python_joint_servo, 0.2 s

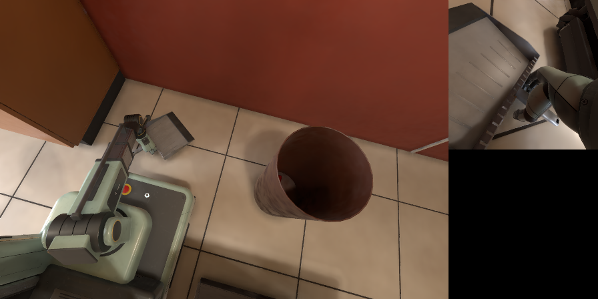R joints -17 61 82 82 -5 -81 141, 482 126 24, 5 35 -94, -56 -77 -31, 45, tips 15 15 124, 23 78 124, 6 73 125, -10 41 61. Torso joints 13. Camera 168 -349 1196, 33 3 -94, 25 -97 5
arm.servo_j([-0.305, 1.068, 0.082, 0.082, -0.085, -1.420, 2.457])
arm.gripper.move(0.045)
arm.move_thumb(0.015, 0.015, 0.124)
arm.move_index(0.023, 0.078, 0.124)
arm.move_middle(0.006, 0.073, 0.125)
arm.move_ring(-0.010, 0.041, 0.061)
torso.move(0.013)

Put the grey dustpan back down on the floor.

arm.servo_j([-0.305, 1.065, 0.083, 0.083, -0.085, -1.416, 2.459])
arm.gripper.move(0.046)
arm.move_thumb(0.015, 0.016, 0.124)
arm.move_index(0.023, 0.078, 0.125)
arm.move_middle(0.006, 0.075, 0.125)
arm.move_ring(-0.010, 0.041, 0.067)
